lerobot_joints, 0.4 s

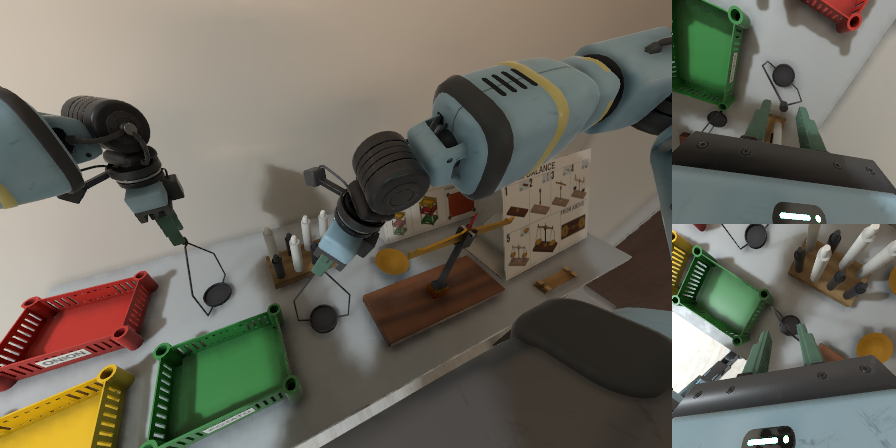R joints -26 138 57 130 94 -49 41, 427 -116 235, 29 30 -91, 70 -71 -1, 36. L joints 131 18 -108 66 -70 87 -37, 609 136 238, 0 1 -100, 99 15 0, 36. Torso joints 432. Base. Camera 178 -33 549, 69 -29 -66, -39 -92 0
{"right_j1.pos": -26.1, "right_j2.pos": 138.5, "right_j3.pos": 57.1, "right_j4.pos": 130.4, "right_j5.pos": 94.1, "right_j6.pos": -48.9, "right_j7.pos": 40.6, "right_grip.pos": 33, "left_j1.pos": 131.5, "left_j2.pos": 18.1, "left_j3.pos": -107.7, "left_j4.pos": 65.6, "left_j5.pos": -70.2, "left_j6.pos": 86.7, "left_j7.pos": -37.4, "left_grip.pos": 33, "t1.pos": 431.5, "forward.pos": 0.0, "left.pos": 0.0, "turn_left.pos": 0.0}

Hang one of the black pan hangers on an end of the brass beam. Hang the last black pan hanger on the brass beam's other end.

{"right_j1.pos": -30.7, "right_j2.pos": 139.7, "right_j3.pos": 57.6, "right_j4.pos": 129.2, "right_j5.pos": 89.3, "right_j6.pos": -48.3, "right_j7.pos": 43.0, "right_grip.pos": 33, "left_j1.pos": 129.7, "left_j2.pos": 18.6, "left_j3.pos": -108.3, "left_j4.pos": 67.2, "left_j5.pos": -71.5, "left_j6.pos": 84.1, "left_j7.pos": -36.5, "left_grip.pos": 33, "t1.pos": 433.1, "forward.pos": 0.1, "left.pos": 0.1, "turn_left.pos": 0.0}
